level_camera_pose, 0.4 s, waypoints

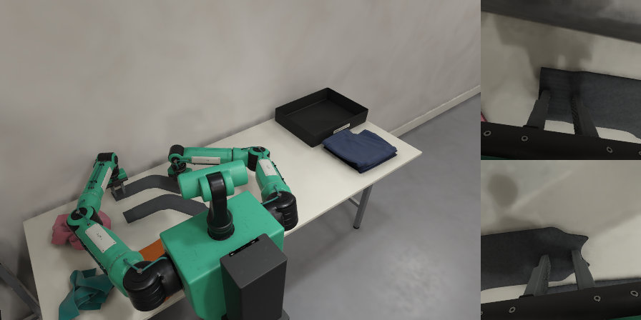R -319 1173 1172, 0 100 0, 94 0 -34, 32. L -629 1174 1144, 0 100 0, 83 0 56, 32. Base. Camera 2039, -2 65 76, 100 3 0
R420793543500600500594500466032 L343793536500600500583500556032 B500500500

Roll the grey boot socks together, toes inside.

R420794543 L343794536
